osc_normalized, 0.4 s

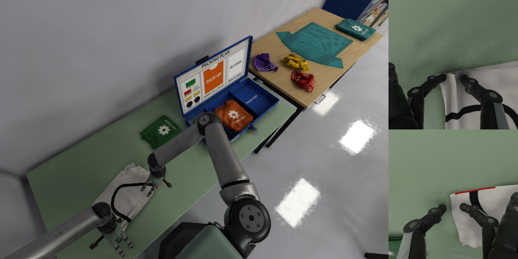R 494 -141 22, 18 5 -98, -22 98 1, 25, tips 0 -22 145, 23 102 129, 0 20 147, -23 102 130. L 405 186 20, -3 24 -97, 99 12 0, 24, tips 0 22 145, 23 -102 129, 0 -20 146, -23 -103 129. Base. Camera 153 -86 1053, 38 -36 -85, -66 -75 3

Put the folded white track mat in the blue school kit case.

[0.002, -0.005, 0.096, 0.000, 0.000, 0.000, 0.37, 0.000, -0.026, 0.000, 0.000, 0.000, 0.000, 0.000, 0.034, 0.000, 0.000, 0.000, 0.000, -0.012, 0.000, 0.096, 0.000, 0.000, 0.000, 0.37, 0.000, 0.035, 0.000, 0.000, 0.000, 0.000, 0.000, -0.034, 0.000, 0.000, 0.000, 0.000, 0.000, 0.000, 0.000]
